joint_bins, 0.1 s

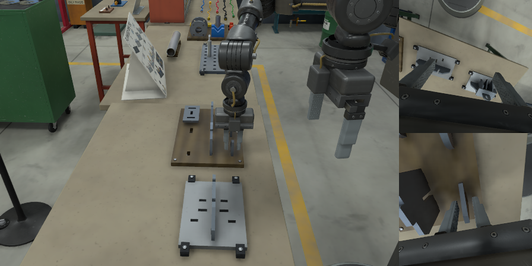R joints 92 30 -119 101 -62 -3 77, 503 -239 884, 0 0 -100, -99 14 0, 27. L joints 143 15 -129 123 -45 32 -167, 422 142 1172, 0 0 -100, 0 100 0, 110. Torso joints 797. Camera 684 610 1482, -8 -84 -54, -100 9 0

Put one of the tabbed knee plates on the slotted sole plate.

128 128 128 128 128 128 128 0 128 128 128 128 128 128 128 255 128
